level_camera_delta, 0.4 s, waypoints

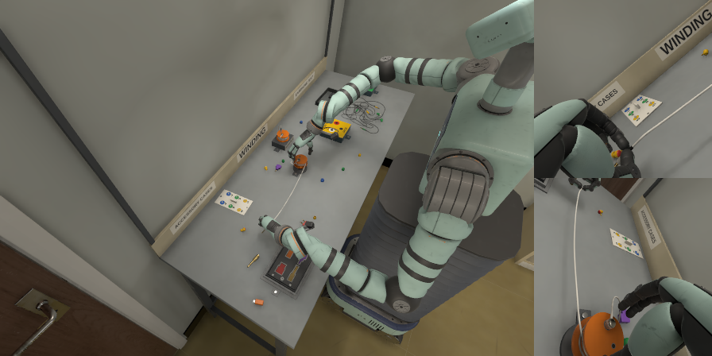R 113 826 797, 1 100 1, -94 2 -35, 60, tips 13 3 105, 18 75 105, 4 76 105. L -29 862 493, -20 91 35, 76 37 -53, 0, tips 14 -31 91, 16 -45 92, 5 -37 57. Base. Camera 906, -3 77 64, 100 3 0

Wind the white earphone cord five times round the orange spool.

R498499501501593502500t500500500i500500500m500500500 L500500500500500500501t501497498i500503498m500500500 B500500500
